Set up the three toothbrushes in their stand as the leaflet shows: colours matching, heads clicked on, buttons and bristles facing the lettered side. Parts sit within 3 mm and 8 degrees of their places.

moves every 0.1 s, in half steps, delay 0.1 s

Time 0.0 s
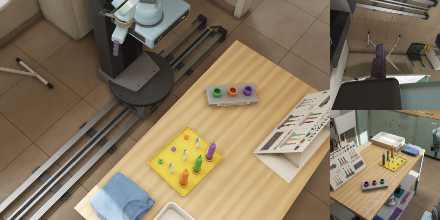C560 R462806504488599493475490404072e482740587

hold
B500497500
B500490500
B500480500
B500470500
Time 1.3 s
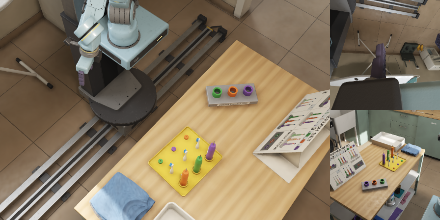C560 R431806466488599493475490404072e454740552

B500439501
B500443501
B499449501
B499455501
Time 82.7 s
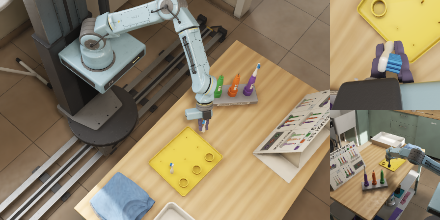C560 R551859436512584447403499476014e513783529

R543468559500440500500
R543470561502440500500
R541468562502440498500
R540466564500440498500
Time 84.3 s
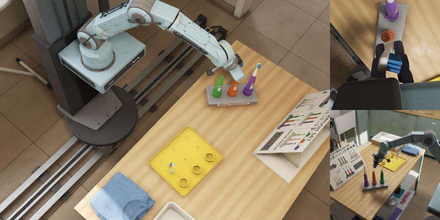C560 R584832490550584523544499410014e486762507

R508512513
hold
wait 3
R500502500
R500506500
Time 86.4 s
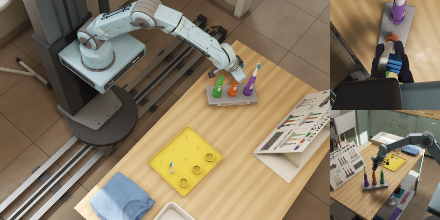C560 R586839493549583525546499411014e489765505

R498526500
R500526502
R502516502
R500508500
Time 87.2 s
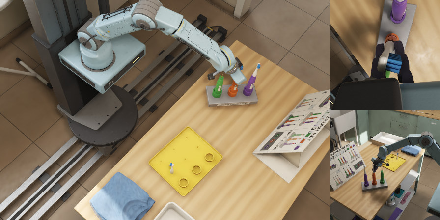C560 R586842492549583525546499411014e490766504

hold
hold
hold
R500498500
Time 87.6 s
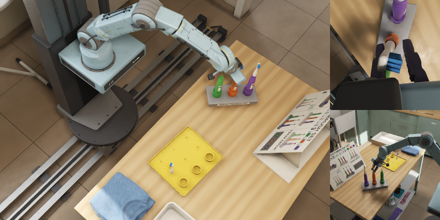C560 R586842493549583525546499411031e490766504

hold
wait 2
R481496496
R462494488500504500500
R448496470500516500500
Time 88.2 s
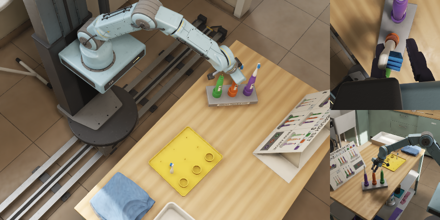C560 R584842492549583525547499411031e488765504

R444502450500528502505
R444512432500542502500
R446518420500552500500
R448522414498558500500
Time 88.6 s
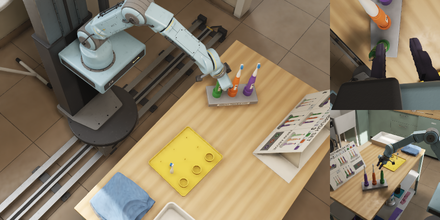C560 R572842482553584515527500404036e480759504

R447524410498560500500
R447524412500558500500
R445526410500560502500
R445524412500560502500
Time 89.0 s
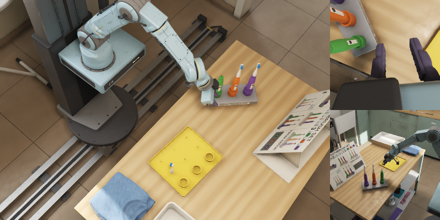C560 R560847463554583490483499401036e477757505

R446522414500558500500e526508517
R443524412498558500500e534516518
R444524414498558502500
R442524414500560502500
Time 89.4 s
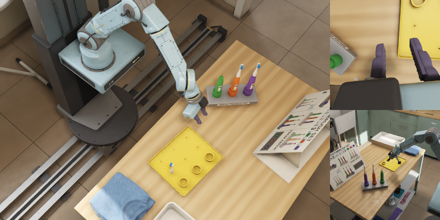C560 R548852443544584467441500419036e482759508

R442524414500560500500
R442526414500560500500
R444528418500558502500
R451536423498560502500
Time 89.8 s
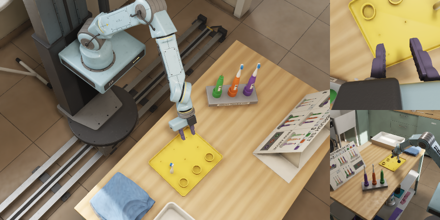C560 R534858424525584452412500453036e493767509

R458546432498560502500
R467558445500556500500
R477566458500550500500
R487556471498538500500e552596496
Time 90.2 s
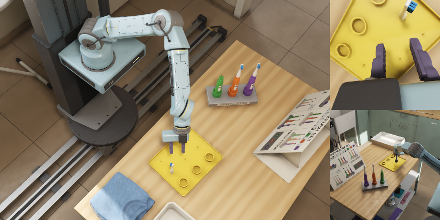C560 R524868409501584446400499496036e509787509

R494540485498526502500
R495520495
R498506498500502500500
hold
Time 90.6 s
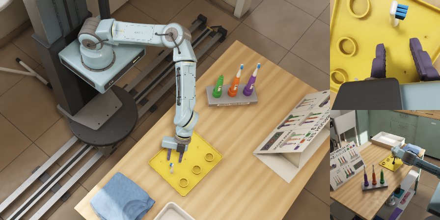C560 R522877405489584446401499517036e517802508

hold
R494512485500502500500
R488522469500502500492
R485528461
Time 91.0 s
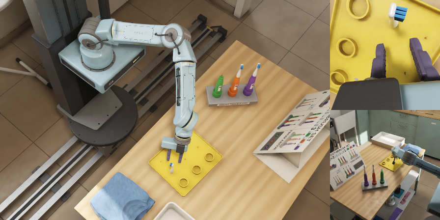C560 R522878404489584446402499518036e517803507

R484526464500500500490
R487516475
R491506489
hold
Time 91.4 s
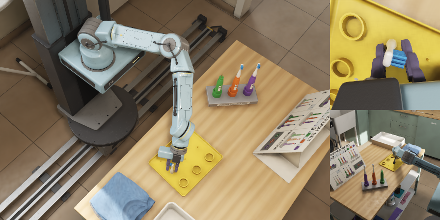C560 R518883397489584446402499518024e515807499

R498502500
hold
R500500500500500500476
hold
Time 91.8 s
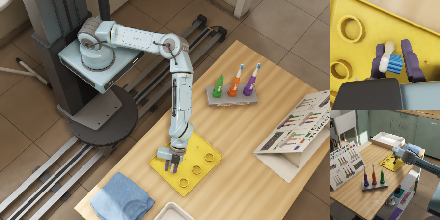C560 R518883396489584446402499518024e515807499

hold
hold
hold
hold
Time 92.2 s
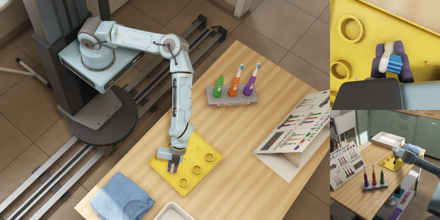C560 R518883396489584446402499518014e515807499

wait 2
R500486500
R500470500
R502454504
R507450511500494500500
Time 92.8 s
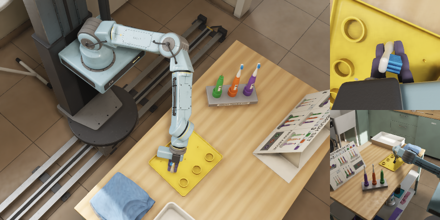C560 R518880396489584446402499518014e515805499

R520452536502474500500
R535458560502454500500
R545458577500444500500
R546462581500442500500
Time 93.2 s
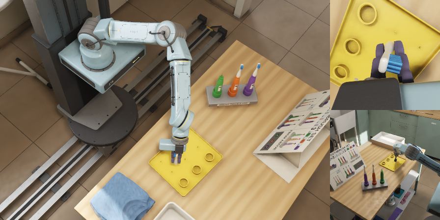C560 R522869404500584446400499499014e510790504

R546464581500442498500
R546462581500440498500
R546460583502440500500
R546460583502442500500
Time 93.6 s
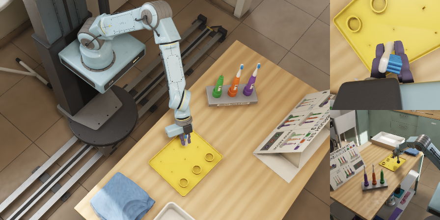C560 R533861422524584450410499456014e494769507

R546460583500442500500e435454498
R546462583500442500500e443464497
R546462585502440500500e449470494
R544464585502442500500e459476493
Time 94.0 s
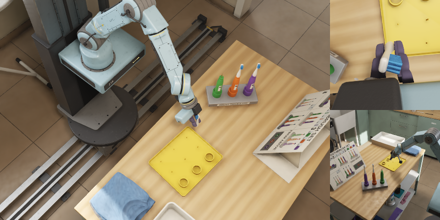C560 R543852440542584465439498421014e480758507

R542464586502442500500e467482496
R543464588502440500500e475488497
R542464586502442500500e484492498
R542464586502442500500e492496499
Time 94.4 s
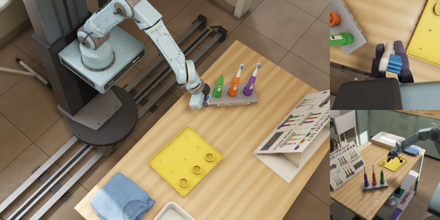C560 R553844460553584488480499402014e472753507

R540464586502442500500
R540464584502442500500
R537468578502446500500
R532476571502452500500
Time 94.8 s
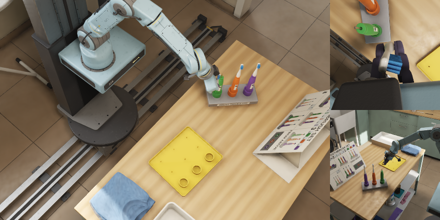C560 R562835479553584512524499403014e472753507

R522494552502470500500
R513512529502488500500
R508512513
hold
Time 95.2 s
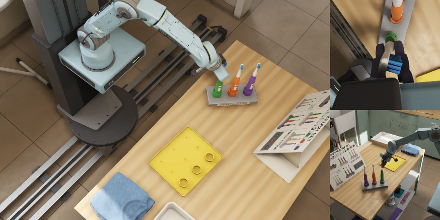C560 R567833490549584525547500412014e474755506

hold
hold
hold
R500504500
R500508500
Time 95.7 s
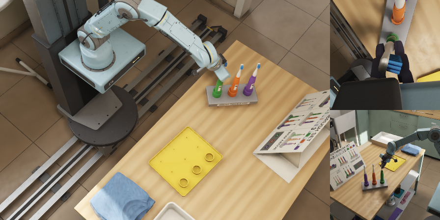C560 R568834491549584525547500412014e475755506

R500510500
R500510500
R500510500
R500508500
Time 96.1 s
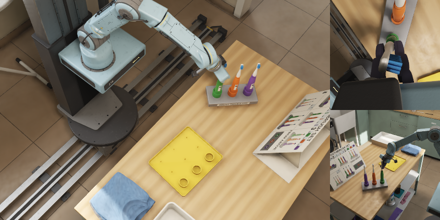C560 R568836491549584525546500411014e475756505

R500508500
R500510500
hold
hold
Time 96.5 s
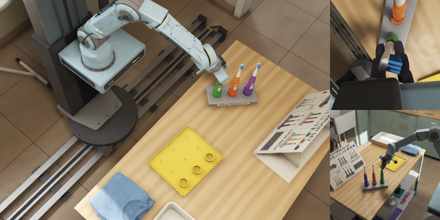C560 R568838491549583525546500411014e476756505

hold
R498512500
R498522500
R500528500
R500526500
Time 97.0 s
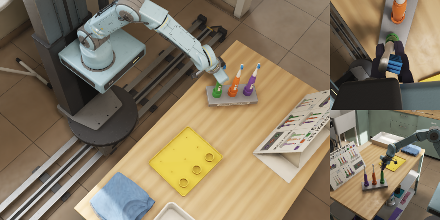C560 R568839491549583525546499411014e476757504

R500524500
hold
R500506500
R500502500
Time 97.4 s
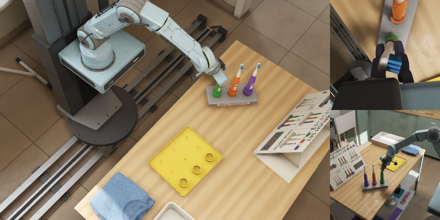C560 R568841491550583525547499411014e477757503

R500500500
hold
hold
R500500500500500500517
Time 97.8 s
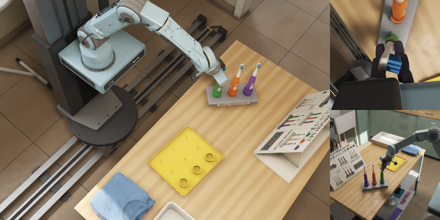C560 R568841491549583525546500411014e477757503

hold
hold
hold
hold
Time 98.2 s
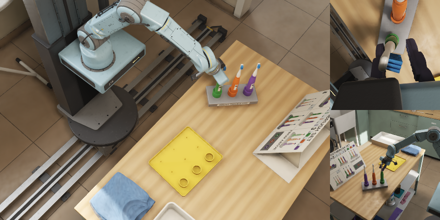C560 R568841491549583525547500411031e477757503

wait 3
R481496496498498500500
R460492489498496502500
R445486464498490502500
R443482440498480504535
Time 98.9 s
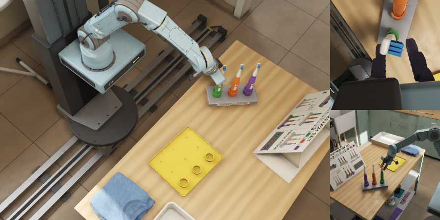C560 R564840490548584525548499412031e474756503

R447482426497474506500
R457484423495472507500
R471490439496476504500
R481494460498484502500
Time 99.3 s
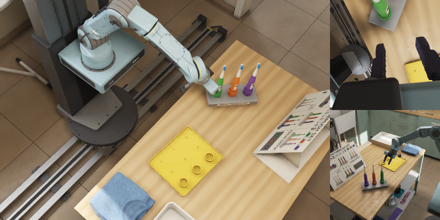C560 R552837475540587531563499422051e468756496

R492496481498492502500
hold
hold
hold
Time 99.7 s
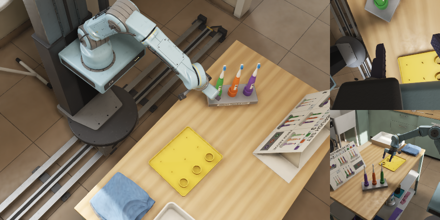C560 R550836469536587533568499427066e468758493

hold
hold
hold
hold
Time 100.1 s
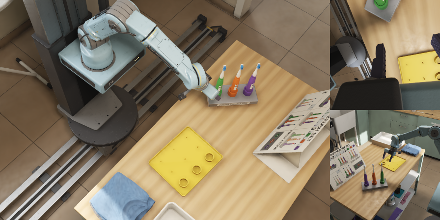C560 R550836469536587532568499427066e468758493

hold
hold
hold
hold
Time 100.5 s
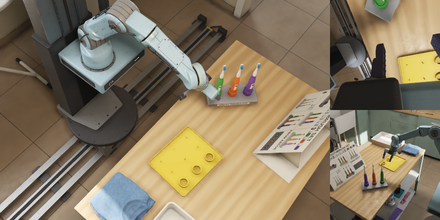C560 R550836469536587532568499427066e468758493

done
